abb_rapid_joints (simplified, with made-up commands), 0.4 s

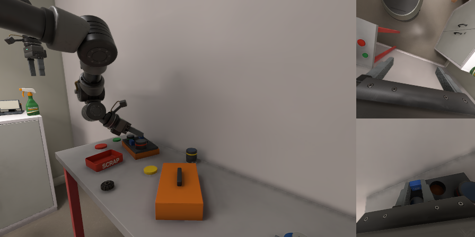R joints 85 8 -127 84 -66 -57 16, 668 -198 55, 77 -31 -55, -36 -93 1, 27. L joints 129 39 -117 113 -78 27 160, 478 290 316, 0 0 -100, 0 100 0, 110. Torso joints 689. Base. Camera 169 -759 289, 80 56 -22, 57 -82 1
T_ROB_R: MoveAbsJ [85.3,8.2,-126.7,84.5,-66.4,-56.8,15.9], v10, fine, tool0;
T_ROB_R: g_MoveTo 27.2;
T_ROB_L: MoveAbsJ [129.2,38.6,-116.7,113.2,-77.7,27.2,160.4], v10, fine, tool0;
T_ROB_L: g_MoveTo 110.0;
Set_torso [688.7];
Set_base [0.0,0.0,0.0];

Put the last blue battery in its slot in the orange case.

T_ROB_R: MoveAbsJ [83.9,8.6,-126.1,83.4,-64.8,-57.8,13.9], v30, fine, tool0;
T_ROB_R: g_MoveTo 21.3;
T_ROB_L: MoveAbsJ [129.2,38.5,-116.7,113.1,-77.7,27.3,160.4], v10, fine, tool0;
Set_torso [687.8];
